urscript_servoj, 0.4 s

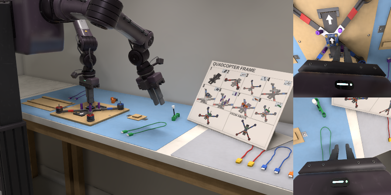R joints 95 104 -120 126 -56 -35 -76, 339 -453 131, 29 -25 -92, -4 -97 25, 22. L joints 99 -4 -134 107 -45 -3 -166, 320 -3 55, 1 1 -100, 3 100 1, 10. Torso joints 870. Base. Camera -601 -1292 494, 69 67 -26, 69 -72 -1
servoj([1.6616, 1.8190, -2.0934, 2.2025, -0.9858, -0.6040, -1.3315]) # right
rq_move(203) # right
servoj([1.7317, -0.0676, -2.3419, 1.8729, -0.7853, -0.0610, -2.8913]) # left
rq_move(231) # left
set_torso([0.870])
set_base([0.000, 0.000, 0.0000])

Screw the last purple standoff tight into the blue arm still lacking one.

servoj([1.7464, -0.0807, -2.3546, 1.8753, -0.7670, -0.0514, -2.9826]) # left
rq_move(254) # left
set_base([0.000, 0.000, 0.0002])
